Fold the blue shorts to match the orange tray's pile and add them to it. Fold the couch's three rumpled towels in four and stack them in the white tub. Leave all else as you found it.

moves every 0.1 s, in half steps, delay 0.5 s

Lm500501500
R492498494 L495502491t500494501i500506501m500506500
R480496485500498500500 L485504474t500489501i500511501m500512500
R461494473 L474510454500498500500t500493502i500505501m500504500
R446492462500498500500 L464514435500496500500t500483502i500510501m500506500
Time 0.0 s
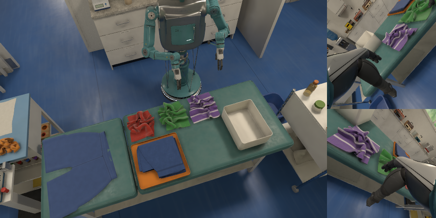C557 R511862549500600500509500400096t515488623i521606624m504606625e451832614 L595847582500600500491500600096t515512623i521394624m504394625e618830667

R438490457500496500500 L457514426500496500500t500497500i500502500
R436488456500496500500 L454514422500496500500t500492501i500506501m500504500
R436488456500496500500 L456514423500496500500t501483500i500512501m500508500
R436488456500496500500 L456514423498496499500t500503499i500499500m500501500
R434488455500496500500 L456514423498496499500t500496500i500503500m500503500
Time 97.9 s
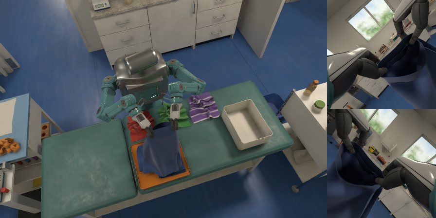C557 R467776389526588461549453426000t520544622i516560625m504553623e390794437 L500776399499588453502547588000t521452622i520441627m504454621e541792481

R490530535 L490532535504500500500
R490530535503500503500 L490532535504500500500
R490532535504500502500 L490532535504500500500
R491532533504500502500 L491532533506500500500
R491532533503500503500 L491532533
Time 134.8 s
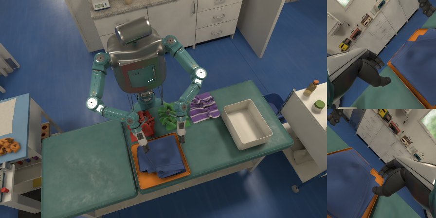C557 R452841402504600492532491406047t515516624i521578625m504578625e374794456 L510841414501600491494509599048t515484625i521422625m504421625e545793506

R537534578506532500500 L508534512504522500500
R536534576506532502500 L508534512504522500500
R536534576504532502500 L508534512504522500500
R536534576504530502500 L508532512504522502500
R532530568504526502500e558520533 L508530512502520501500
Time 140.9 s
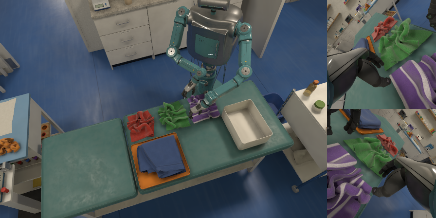C557 R531869520502600501409503458048t515516624i521578625m504578625e503810583 L540869472503600502594497534045t515482625i521423625m504421625e621800513

R508526501 L501526498
R507518503 L500518500
R504510502 L500510500
Rt500500501
hold
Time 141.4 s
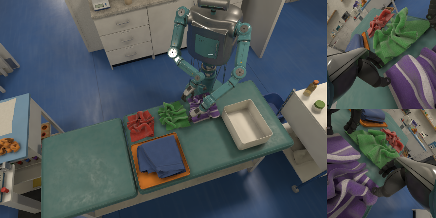C557 R531880520504600502409505458048t515516624i521578625m504578625e507814585 L539880472505600502594495534044t515483624i521424625m504423625e614805517

Rt499498501
hold
R499504502 L500502500
R499510502 L499510497501498498500
L498514499
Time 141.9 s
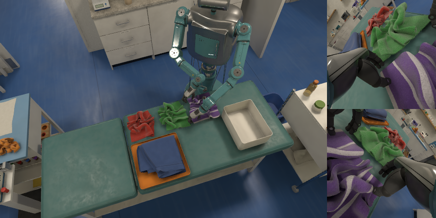C557 R532884520505600502409505458046t515517625i521578625m504578625e509815585 L539884472504600502594495534044t515483624i521423625m504423625e612806518

R500504500 L500512500
Rt500499499 L500510500
R500504500
Rt500501500 L502508501t500498500i500500501
Rt500507500i500496500m500498500 Lt500492499i500503500m500501500
Rt500502500i500498500 Lt501484498i500508499m500504500
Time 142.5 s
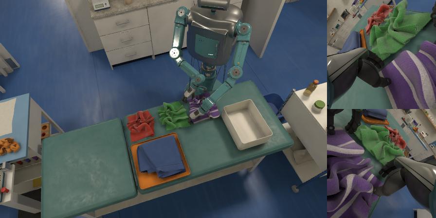C557 R532885520504600502409505458047t515516625i521578625m504578625e509816585 L539885472505600502594495535045t515483624i521424625m504423625e610807519

Rt500505500i500496500m500498500 L504506502t501477495i500514497m500508498
R498502499t501513498i499491499m500495499 Lt501483496i500513497
R498502499t500502500i500498500m500499500 L504506502t499510502i500495501m500499501
R500502500t501508499i500495500m500497500 Lt499514504i500492503m500498502
R502504501t500498500i500501500m500501500 L504504502t499516503
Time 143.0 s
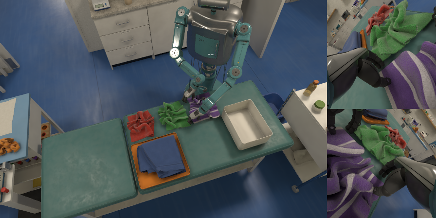C557 R532885520505600502409505458042t515519624i521576625m504576625e509816585 L539885471504600502594495535038t515478624i521426625m504425625e610807519

R506504500501500498500t500505499i500496499m500498500 L507508503t500504501i500497501
R506504502t501512497i500491498m500496499 L509508504501500498500t500495500i500502500m500502500
R507504503t502519495i500486497m500493498 L509508504502500496500t501486497i500507498m500505499
R506502502503500499500t503527490i499482495m500490497 L509508504t502478494i500514497m500508498
R506502502t502523491i499486495m500491498 L509508504502500496500t503471489i499521494m500510497
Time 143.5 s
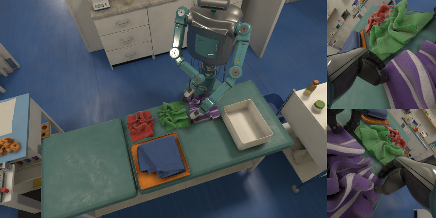C557 R532885520504600502409505458031t516525624i521570625m504573625e509816585 L539885472505600502594495535030t515475624i521432625m504429625e610807519

R506502500501500498500t502516494i499489497m500492499 L507504503t503477490m500509497
R506502502t502514495i500488496 L507502503t502482492i499512495m500507498
R507502503501500498500t502514494i500486495m500494499 L507504503501500498500i500513495m500505499
R507504503501500498500t502516492i499484494m500493498 L507504503t502482492i500514495
R507504503t502516493i499484494 L507506503502500496500t502481492i500516495m500504500
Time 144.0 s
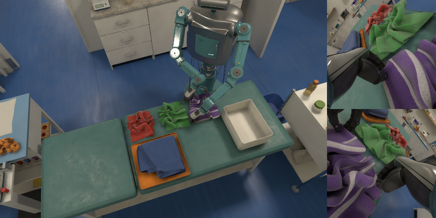C557 R534886521506600503409506458002t516544619i521558623m504563622e510816585 L541886472506600502593494535005t516459620i521441623m504436623e612807519

R509504504501500498500t502517492i499483494m500493498 L507506503t502481491i500517494m500504499
Rt503518492i500483493m500493498 L509506504t502480491i500518494m500505499
R509506504502498496500t503519491i499482493m500492498 L511508505502502496500t502479490i499519492m500505498
R511504505 L509508504
R511504505t502520490i498481492m501491497 L509506504i498520492m501505498
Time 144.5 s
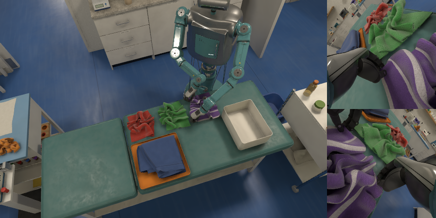C557 R535886521507600503409507459000t516545620i520559624m504561623e510816586 L542886473507600503593493535000t516456620i520440624m504442622e613807518

R509504504503500499500 L512506503t502479489
R507504505i499481492 L510508502502500496500
R505506504 Lt502478489m500505498
R501506503501500498500t504521490m500492497 L506506502
Ri502481492
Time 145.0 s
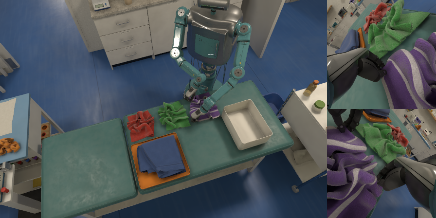C557 R536886522508600503410509458000t516544621i521558625m504560624e510817586 L543886473508600503593491534000t517456621i521440624m504444622e615807518

Rm500492497 Li497521492m500506498
Ri503481492m501491497 L504508502
Rt504522489 Lt502477489
Ri500481492 Lt504476488i502521491
Rt503523488m500490496 Lt504475488m501505498
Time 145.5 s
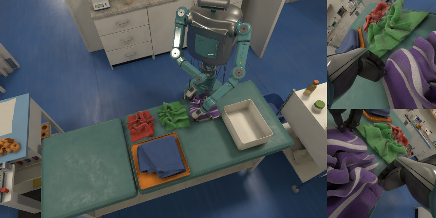C557 R537886522509600504410509458000t514544621i517557624m504559624e510817586 L544886473509600504593490535000t518456621i522441625m504444623e615807518

R504506502
Ri500485493 Li501522491
Rt505522489 Lm500506497
hold
Lt499474487i492520491
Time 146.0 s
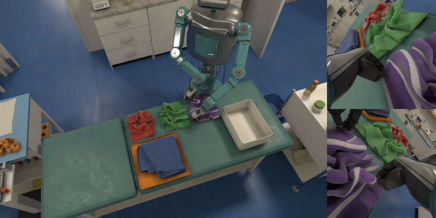C557 R537886522509600503410510458000t514545621i519552623m505559625e510817586 L544885474509600504593490534000t515457622i518441625m504446623e615807518

Rt504523489i495488494 Li490518492m501505498
Rm500489495
Li495521491
Ri496489494 Li502522490
Lt503474487m500505498
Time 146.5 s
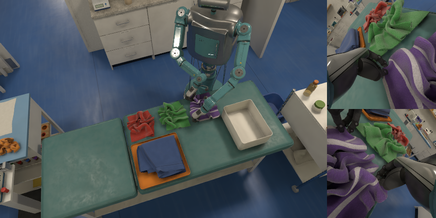C557 R537885523509600504410510458000t515546621i525549623m504558625e510817586 L544885473509600504593490535000t520457623i529444625m504447623e615807518

Ri496488494
Rt505520489i497488494
hold
R499504502m501488495 L504508500
R499496502 L504500500
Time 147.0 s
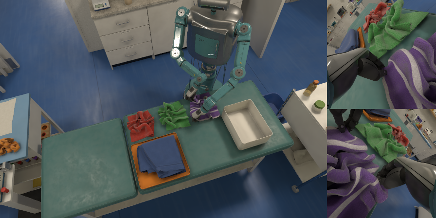C557 R537885522509600503410510458000t513549621i522548622m503558625e510817586 L544885474509600504593490534000t517457623i519442625m504447623e615807517

R497486501 L503488499499500497500i501523490
R496472500502500501500 L501472498
R493460501t505520489 L497460497
R488458502 L497458497499500502500t501473486
R487458501498500504500 L498458495498500504500
R487460501 L499458493498500504500
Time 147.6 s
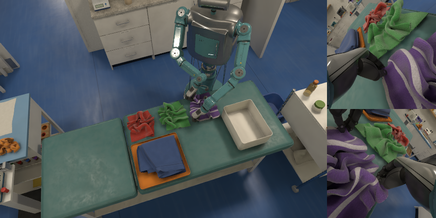C557 R537885523509599504410510458000t514549621i523547622m503558625e510817586 L544885474510599504593490534000t516456623i518442626m504447623e616806517

R486460503500500504500 L499460491498500504500
R485466505500500504500e480484496 L499466491498500504500
R487472505498500504500 L501472492
R490480504 L500478494501500503500
R493486501 L500486496
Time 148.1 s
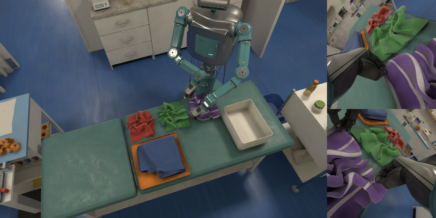C557 R535874523508600504410508458000t514550620i523546622m503558625e504814586 L544875473508600502593491535000t519457623i522442626m504447623e621802514

R495492502 L502494496499500502500
R497498501 L501498498
hold
hold
hold
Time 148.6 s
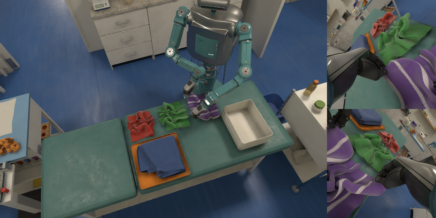C557 R531867524505600503409506458000t514550620i523547622m503558625e500812585 L544867471506600502594494535000t519457623i522442626m504447624e624800512

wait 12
R496486505499500502500 L505486498500498500500
R491470511498498504500 L511470494499496502500
R486452518498496504500 L515450489498494504500
R482442523498494506500 L519440491498494506500e538472488
R475436522498494506500 L521434491498494506500m500507497e542468487
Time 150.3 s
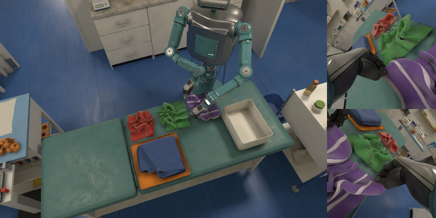C557 R531866524505600503409506458000t514550620i523547622m503558625e500811585 L544867470505600501594495535000t519457623i522442626m504447624e624800512

R474436521498494506500e455462499 L520436493500492506500
R473436519498494506500e451446493 L519436495500492504500
R472438516498492506500e452434491 L519436497498492504500
R472440514498494504500e456428492 L516438498498492506500
R469440511498494504500e458424496 L516440498498492506500
